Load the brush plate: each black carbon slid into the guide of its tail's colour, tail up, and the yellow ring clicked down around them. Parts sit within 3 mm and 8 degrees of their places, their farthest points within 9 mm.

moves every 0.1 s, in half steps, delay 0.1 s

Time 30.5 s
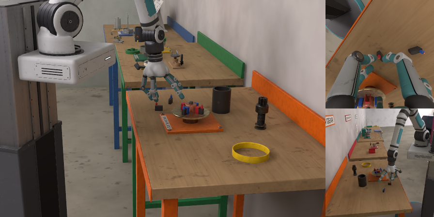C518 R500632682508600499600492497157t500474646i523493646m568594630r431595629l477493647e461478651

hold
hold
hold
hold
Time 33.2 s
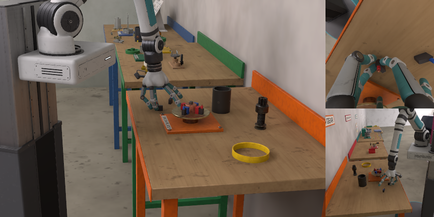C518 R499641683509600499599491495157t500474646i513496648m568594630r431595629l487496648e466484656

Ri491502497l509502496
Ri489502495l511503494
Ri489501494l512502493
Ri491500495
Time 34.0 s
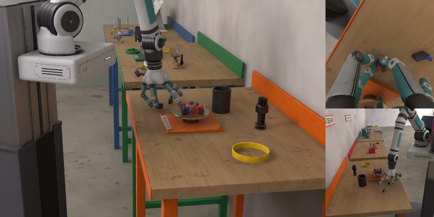C518 R499638683509600499599491495157t500474646i513496648m568594630r431595629l489496647e465483655

R514436471500516500500
R529440450500530500500
R544458425500544500500
R556476410498554501500
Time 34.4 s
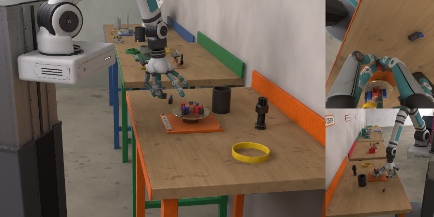C518 R504625675509600498597491478157t500474646i513495648m568594630r431595629l490496647e460474646

R555488413498552501500
R545498427500544500500
R529510450499530498500
R514516471499516498500
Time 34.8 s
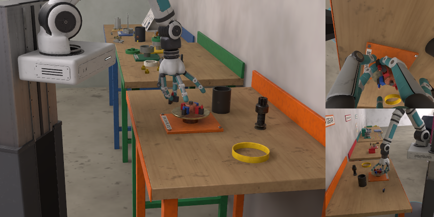C518 R515624657506600496583492445157t500474646i513495648m568594630r431595629l490496647e465473636

R505516489499508498500
R498512497
R497504499
hold
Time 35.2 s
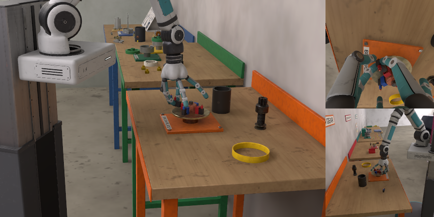C518 R517627655507600495580491440157t500474646i513495648m568594630r431595629l490496647e468475636

hold
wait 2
R498504494506506494500
R499508488510512486500
R501506487508510490500
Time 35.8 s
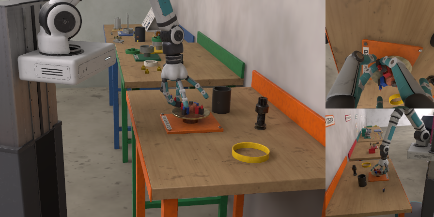C518 R517628655509600496578491439157t500474646i513495648m568594630r431595629l490496647e468475636

R502502492
R506500494
R507498493
R509500489
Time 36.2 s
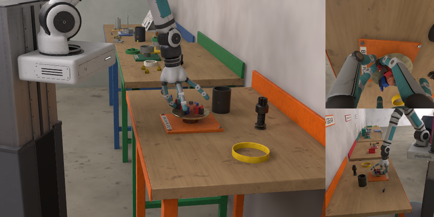C518 R518629653513599499575490435157t500474646i513495648m568594630r431595629l490496647e469475634

R511500488
R509498489
R507498493
R506498494
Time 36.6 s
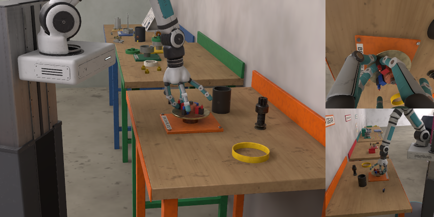C518 R521629651513599499575490435157t500474646i513495648m568594630r431595629l490496647e470476633

hold
hold
R499498498
hold
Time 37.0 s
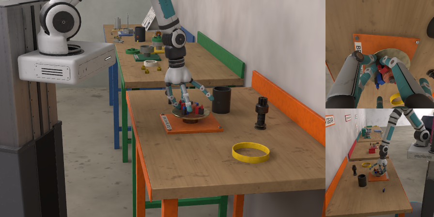C518 R522629650513599499575490435157t500474646i513495648m568594630r431595629l490496647e471476633

hold
Ri506498500l494498500
hold
Ri506498500l494498500
Ri506498500l494498500
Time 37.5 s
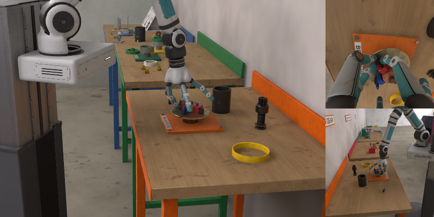C518 R522629650513599499575490435157t500474646i516494648m568594630r431595629l487495647e471476633

Ri505499500l494498500
Ri504500499l493498500
hold
hold
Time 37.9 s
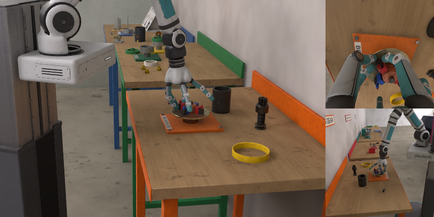C518 R522629650513599499575490435157t500474646i522492648m568594630r431595629l480493647e471476633

hold
R497490499
R497480502500502500500
R494468516500510500500
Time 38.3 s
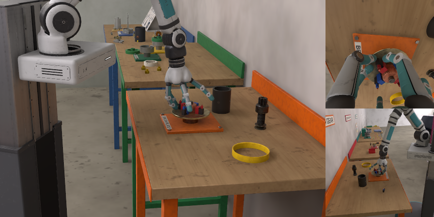C518 R522628650513599499575490435157t500474646i523493647m568594630r431595629l477492647e470475633

R492460539501522502500
R488468568501538504500
R484480595502554506500
R483490612504564507500
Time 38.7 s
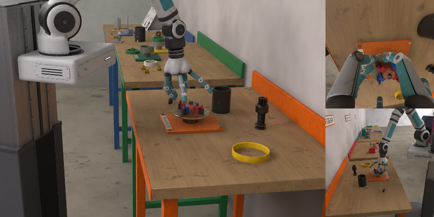C518 R521621659511599497563491423157t500474646i523493647m568594630r431595629l477492647e465473635

R480500619504568507500
R480514619506568506500
R479528617508568504500
R481540606508564504500
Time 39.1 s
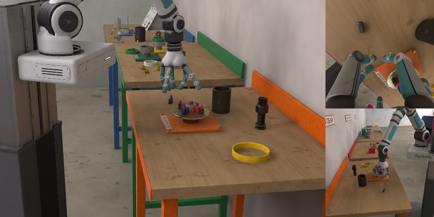C518 R517622685504600496518495402157t500474646i523493647m568594630r431595629l477492647e465478648

R484548592508554504500
R488540565507538503500
R493524536504524499500
R497508514
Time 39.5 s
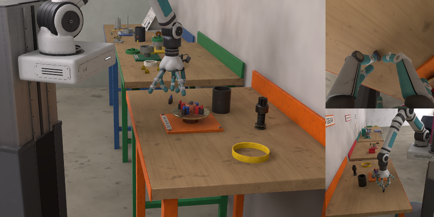C518 R513631706500600499477499403157t500474646i523493647m568594630r431595629l477492647e468489661

hold
R499498498
hold
hold
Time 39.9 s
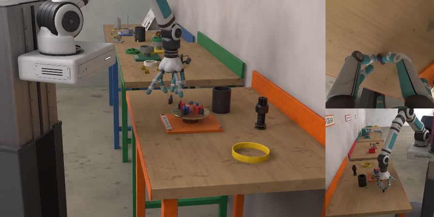C518 R513633708501600500473500404157t500474646i523493647m568594630r431595629l477492647e468490662

R499512498501502502500
R500524500
R502530499
R501532497
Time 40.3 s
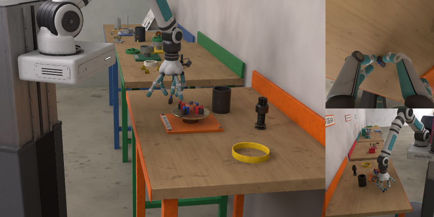C518 R513636708500600500472500404157t500474646i523493647m568594630r431595629l477492647e469492663

R499524498
R497514499
R497506499
hold
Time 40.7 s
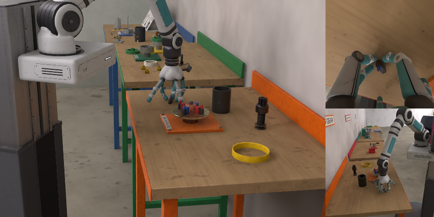C518 R514641708500600500472500404157t500474646i523493647m568594630r431595629l477492647e471496665

hold
Ri494502500l506503500
hold
Ri494502500l506502500
Ri494502500l506502500
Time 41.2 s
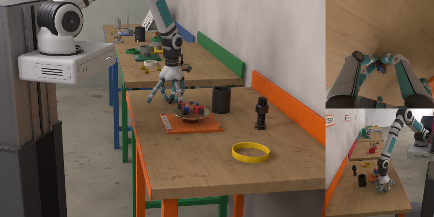C518 R514642708500600500472500404157t500474646i519494647m568594630r431595629l481494647e472496665

Ri494502500l506502500
Ri494502500l506502500
Ri494502499l505502499
Rl504501499
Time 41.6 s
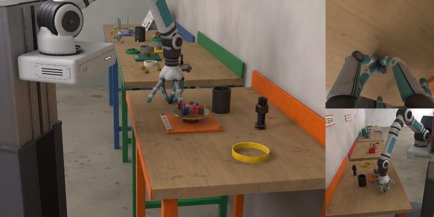C518 R514642708500600500472500404157t500474646i513496648m568594630r431595629l487496648e472496665

Ri493502498l507502498
Ri491502496l509502497
Ri489502495l511502496
Ri488501494l513501494
R498498497i488500493
R498490497i488499494l510499495
R499478496
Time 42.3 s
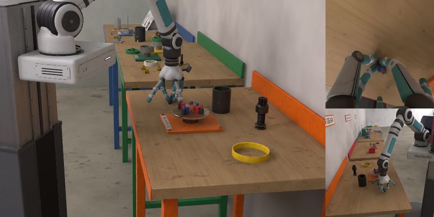C518 R513641708500600500472500404157t500474646i512497648m568594630r431595629l489497649e472496665

R503458491500502500500
R510442479500504500500
R522432457500508500500
R535432434500514500500
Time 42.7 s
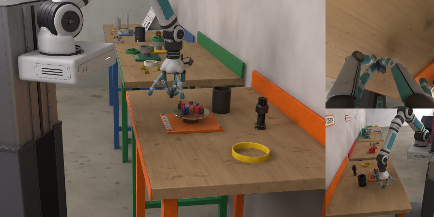C518 R515631705500600500470500405157t500474646i511495648m568594630r431595629l488496649e470490661

R547446411500518500500
R556464396500520500500
R558482392500522500500
R558494392498522501500
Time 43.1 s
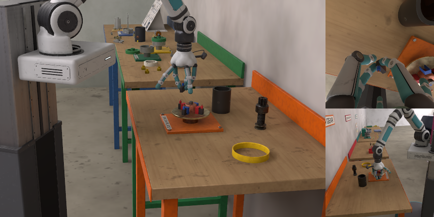C518 R527621685500600501457501410157t500474646i511495648m568594630r431595629l488496649e470482648

R555502399497522499500
R549506407499520498500
R536516428499514498500
R523526451499510498500
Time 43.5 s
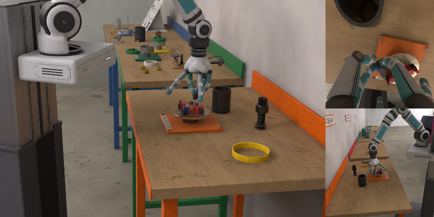C518 R539622663500600501443501418157t500474646i511495648m568594630r431595629l488496649e477482637

R509524475
R503516491
R499506498500500500500
hold
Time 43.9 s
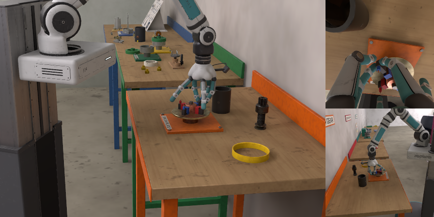C518 R541628658500600501440500420157t500474646i511495648m568594630r431595629l488496649e481485635

hold
hold
hold
R495500496499502506500
R493504493498504511500
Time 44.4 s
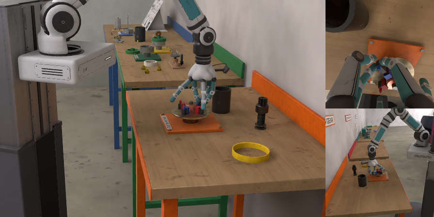C518 R541627658499600501440500420157t500474646i511495648m568594630r431595629l488496649e481486635

R493504490498504508500
R493502490
R492500491
R491498489
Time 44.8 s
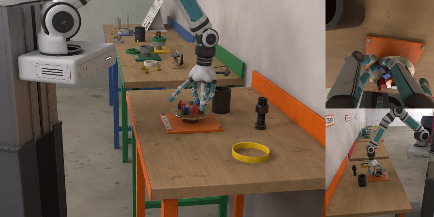C518 R540629657494600500438496421157t500474646i511495648m568594630r431595629l488496649e483487635

R488498486
R487498484
R489498488
R492498491
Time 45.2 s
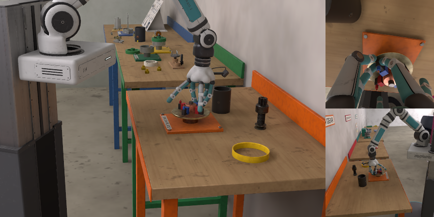C518 R538629654494600500438496421157t500474646i511495648m568594630r431595629l488496649e482486634

R493498493
R494498494
R495498496
hold
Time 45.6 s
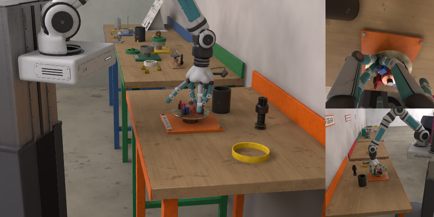C518 R537629653494600500439496421157t500474646i511495648m568594630r431595629l488495649e482485633

hold
Rt500485500i506498500m494491508r503496503l494498500
Rt500476505m492489510r508489510
Rt500476504i514496505m492489509r508489510l485495505
Rt500476501i515496505m491488508r508488509l485496505
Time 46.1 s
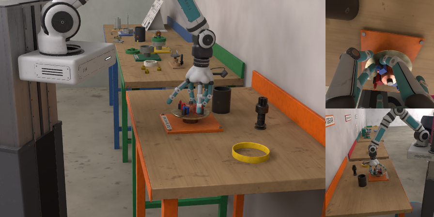C518 R537629653494600500439496421158t500456649i515493648m563586637r435589635l484494649e482485633

Rt500475499i513497504m492489507r509488508l487497504
Rt500475497i509499501m492490505r507490506l492498500
Rt500480497i508499500m494492503r506491504l492498500
Rt500488498i508500500m496494502r505494503l492497500
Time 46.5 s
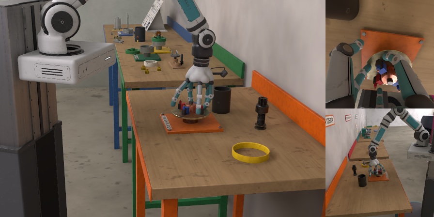C518 R537629653494600500439496421156t500426648i526491651m553574645r445576644l470490653e482485633

Rt500494499i509499501m496494502r504495502l490497501
Ri512497502m496494501r504495501l489497501
Ri515495503l489497500
Ri515493502m498497500r503496500l490497499
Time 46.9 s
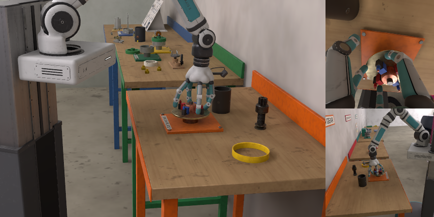C518 R537628653494600500439496421150t500418647i532490651m548566647r450569646l458486654e482485633

Rt500512500i526490496m490486500r512483500l484495494
R497492499t500515500i536488491m492489500r509487500l482494493
R499482496t500509500i538488489m496495500r505494500l482494495
R506462484t500498499i521494495m502503500r498503500l485495497
